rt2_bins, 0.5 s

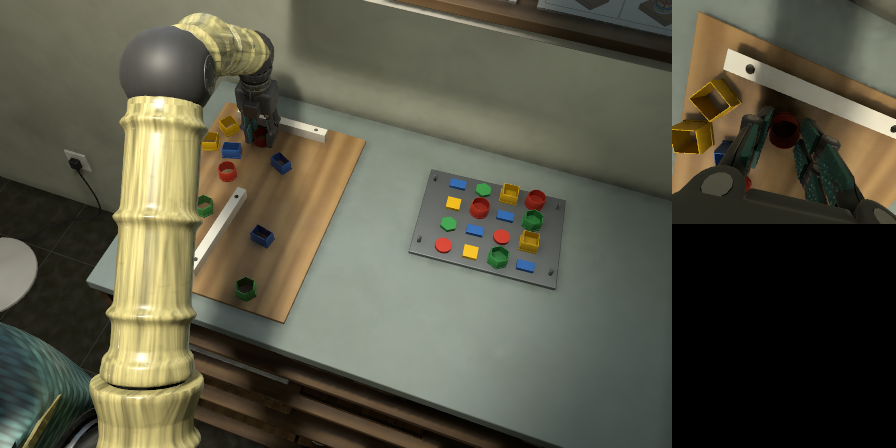R 871 -31 39, 0 1 -100, 6 -100 -1, 39. Base. Camera -14 -488 1091, 54 17 -82, 31 -95 1

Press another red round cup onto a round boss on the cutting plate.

0 128 127 147 128 128 128 171 128 128 128
